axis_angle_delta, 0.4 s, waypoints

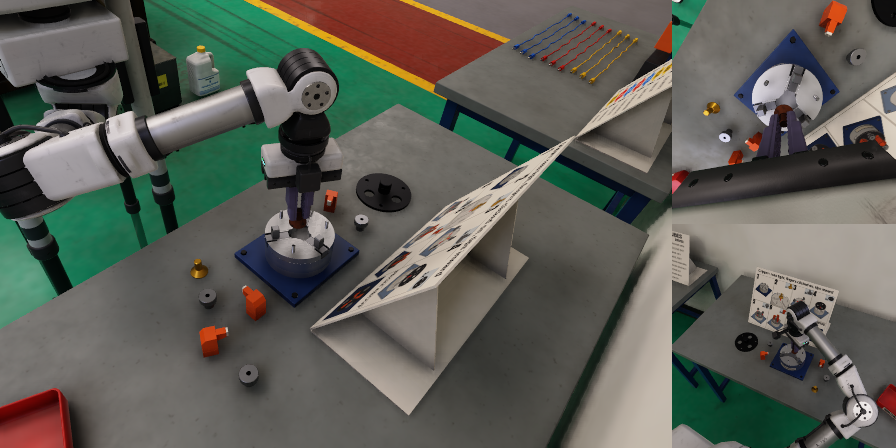R 696 131 970, 1 0 -100, 44 90 1, 10. Base. Camera 1065 -232 1467, -44 55 -71, 70 70 12

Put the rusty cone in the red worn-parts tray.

position: 0.3 -8.6 -0.1; rotation: -0.39 -0.30 -0.87 0.2; gripper: 0.0
base: 0.0 -0.1 0.0
